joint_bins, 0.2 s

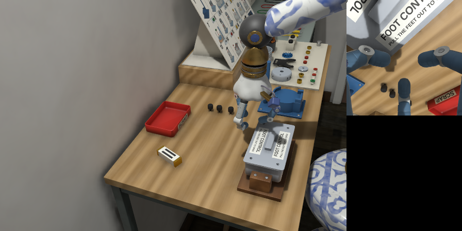R joints -3 -2 6 119 0 62 -6, 389 55 93, 1 0 -100, 96 27 1, 40, tips 0 -28 133, 24 14 132, -24 14 133. Torso joints 415. Base. Camera 235 748 638, 39 -71 -59, -90 -42 -10

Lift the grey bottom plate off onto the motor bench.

120 114 138 140 130 131 170 71 128 128 128 128 128 128 128 128 128 128 128 128 128
